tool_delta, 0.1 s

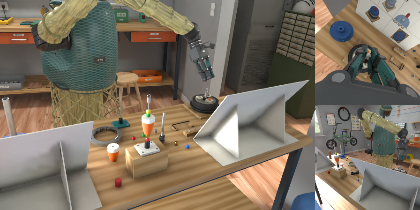R 263 430 1225, 40 84 -36, -66 -1 -75, 13. Camera 613, 2 44 90, 100 -5 0

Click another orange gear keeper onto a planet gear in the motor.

R495473524502501498494
